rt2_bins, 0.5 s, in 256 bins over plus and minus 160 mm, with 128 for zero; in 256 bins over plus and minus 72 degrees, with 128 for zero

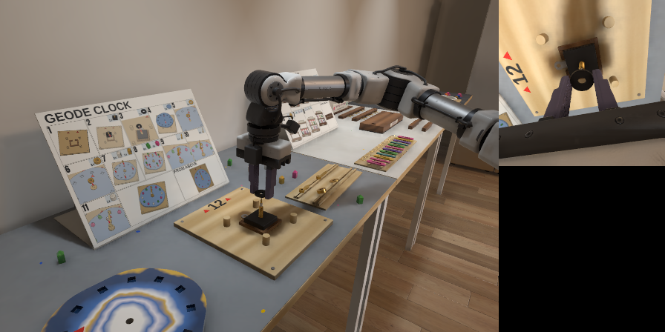R 667 262 99, 1 -1 -100, -98 -22 0, 31. Base. Camera 186 698 426, 71 -59 -38, -63 -77 1

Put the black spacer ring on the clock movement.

0 128 128 118 128 128 128 214 128 128 128
